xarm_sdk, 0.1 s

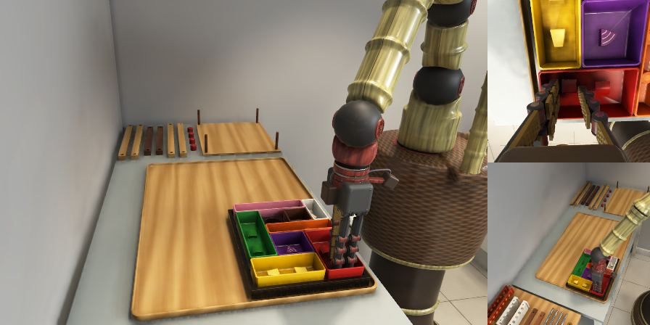R 318 510 910, 0 0 -100, 34 -94 0, 30. Base. Camera 422 1164 1379, 13 -91 -39, -99 -15 3
arm.set_servo_cartesian([317.5, 509.9, 910.2, -179.8, 0.1, 19.6])
arm.set_gripper_position(193)
base.move(0.0, 0.0, 0.0)

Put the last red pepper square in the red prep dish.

arm.set_servo_cartesian([317.7, 509.1, 938.8, -179.9, 0.2, 19.6])
base.move(-0.1, 0.0, 0.0)
